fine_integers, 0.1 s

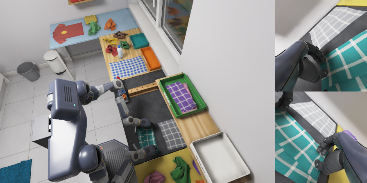R 426 -150 28, 22 3 -97, 97 13 22, 19, tips 15 31 124, 24 65 125, 6 65 125, -10 40 65, -21 40 59. L 470 38 27, 22 -3 -97, -96 14 -22, 18, tips 15 -30 124, 24 -64 125, 6 -63 125, -10 -40 66, -21 -39 59. Base. Camera 294 -445 1338, 13 55 -82, 95 -30 -6
42600,-15046,2824,19661,22436,2546,1895,1534,3134,12367,2368,6522,12510,641,6538,12486,-980,4016,6515,-2125,3968,5911,47050,3798,2654,-19476,22604,-2588,1830,1508,-3020,12380,2380,-6364,12518,629,-6336,12517,-993,-4045,6565,-2127,-3858,5916,0,0,0

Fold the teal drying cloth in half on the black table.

42530,-15006,2024,19614,22456,2661,1334,1581,3824,12216,2318,6210,12460,640,6130,12388,-980,4025,6446,-2105,3890,5898,47075,3796,1928,-19468,22606,-2601,1960,1511,-2943,12385,2394,-6404,12526,627,-6428,12533,-997,-4049,6584,-2096,-3860,5914,0,19,-2
